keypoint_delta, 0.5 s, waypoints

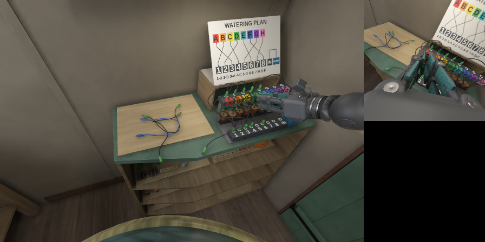R 291 352 462, -47 45 76, 84 -4 54, 10. Base. Camera 1518, 0 70 72, 100 0 0

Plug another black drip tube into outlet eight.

R593645542561440558550440535 B500500500
